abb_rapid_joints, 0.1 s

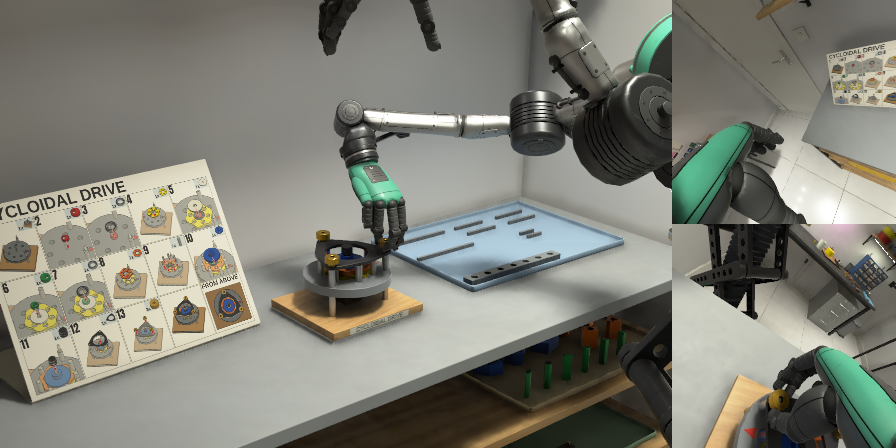R joints 54 39 -35 56 85 -109 -111, 494 -324 931, 1 0 -100, -48 88 -1, 20, tips 15 29 125, 24 65 126, 6 63 125, -10 40 66, -22 39 59. L joints 98 27 -38 79 52 -115 30, 540 188 1366, 0 1 -100, -100 0 0, 96, tips 15 12 123, 21 -106 124, 4 -106 125, -13 -107 122, -28 -104 102. Torso joints 328. Base. Camera 624 1385 1572, -2 -94 -34, -100 3 0
T_ROB_R: MoveAbsJ [54.3,38.8,-34.8,55.8,84.6,-109.1,-110.6], vmax, fine, tool0;
T_ROB_R: g_MoveTo 20.1;
T_ROB_R: Set_thumb [15.1,28.9,125.0];
T_ROB_R: Set_index [24.3,64.6,125.6];
T_ROB_R: Set_middle [6.1,63.4,125.3];
T_ROB_R: Set_ring [-9.9,40.3,65.9];
T_ROB_R: Set_little [-21.6,39.2,59.3];
T_ROB_L: MoveAbsJ [98.0,26.8,-38.4,79.2,51.8,-115.1,30.2], vmax, fine, tool0;
T_ROB_L: g_MoveTo 96.0;
T_ROB_L: Set_thumb [15.1,12.0,123.1];
T_ROB_L: Set_index [21.1,-105.7,124.2];
T_ROB_L: Set_middle [4.0,-106.2,125.3];
T_ROB_L: Set_ring [-12.5,-106.9,121.5];
T_ROB_L: Set_little [-28.1,-104.4,102.2];
Set_torso [328.1];
Set_base [0.0,0.0,0.0];

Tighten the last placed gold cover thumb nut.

T_ROB_R: MoveAbsJ [49.3,41.6,-30.6,61.8,86.4,-103.6,-99.7], vmax, fine, tool0;
T_ROB_R: g_MoveTo 5.0;
T_ROB_R: Set_thumb [15.1,34.9,123.0];
T_ROB_R: Set_index [23.3,59.6,124.7];
T_ROB_R: Set_middle [6.1,62.4,124.3];
T_ROB_R: Set_ring [-10.0,40.2,65.5];
T_ROB_R: Set_little [-21.4,39.3,59.4];
T_ROB_L: MoveAbsJ [98.0,26.8,-38.4,79.3,51.7,-115.2,30.3], vmax, fine, tool0;
